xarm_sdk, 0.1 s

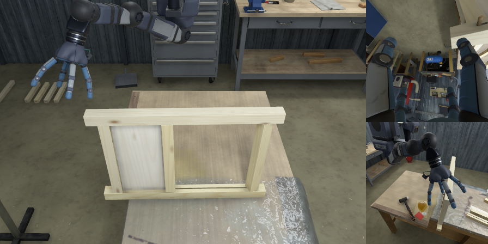R 592 -319 535, 50 -26 -82, 78 54 31, 150, tips 0 -87 147, 86 1 147, 1 86 147, -87 0 146. Base. Camera 1403 132 1100, -76 -6 -64, -8 100 -1
arm.set_servo_cartesian([591.6, -318.8, 534.9, 159.6, 28.5, 114.6])
arm.set_gripper_position(850)
arm.move_thumb(0.0, -86.9, 146.7)
arm.move_index(85.6, 0.6, 147.4)
arm.move_middle(1.0, 86.3, 146.8)
arm.move_ring(-86.7, 0.3, 146.3)
base.move(0.0, 0.0, 0.0)

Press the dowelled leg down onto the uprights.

finish()
